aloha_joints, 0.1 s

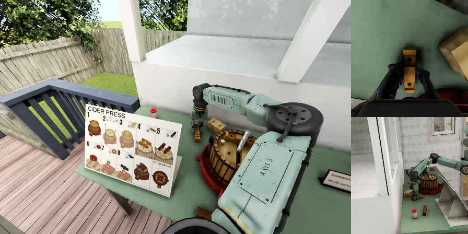R joints 30 108 -106 88 110 -76 33, 781 117 810, 0 0 -100, 34 -94 0, 25. Torso joints 610. Base. Head 22 40. Camera 235 32 1350, 71 29 -64, 38 -93 0
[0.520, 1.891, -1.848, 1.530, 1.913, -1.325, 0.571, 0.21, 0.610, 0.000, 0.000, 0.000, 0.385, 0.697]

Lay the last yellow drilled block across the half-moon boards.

[0.523, 1.898, -1.839, 1.530, 1.918, -1.334, 0.570, 0.12, 0.610, 0.000, 0.000, 0.000, 0.382, 0.697]
